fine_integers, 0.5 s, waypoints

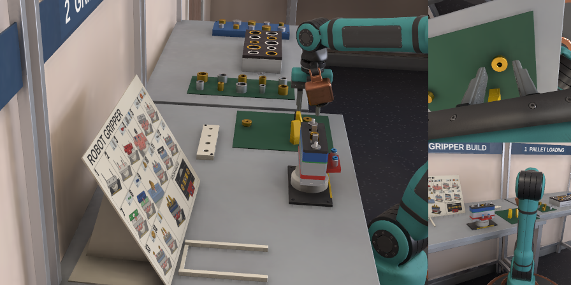R 278 -259 41, 0 0 -100, -99 17 0, 42. Camera 729 1506 798, -9 -90 -43, -100 9 3
27789,-25861,4080,-20195,24030,-9,4180

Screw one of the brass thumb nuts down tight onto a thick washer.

27855,-25894,1821,-20195,24040,-24,4180
